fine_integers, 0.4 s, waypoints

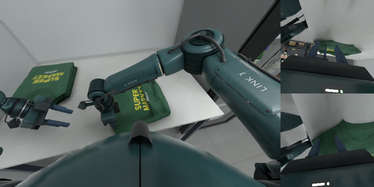R 326 128 849, 0 -1 -100, 96 29 0, 46. L 310 304 905, 13 -63 -76, 98 19 1, 50. Base. Head 0 50. Camera 106 0 1306, 64 0 -77, 0 -100 0
32587,12833,84860,18739,25173,-91,4598,30978,30425,90458,16182,19470,-5835,5003,0,0,0,-7,8726

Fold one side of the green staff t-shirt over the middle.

32563,13126,81136,18343,25450,-105,4598,30979,30421,90459,16181,19470,-5837,5003,-2,12,0,-1,8725
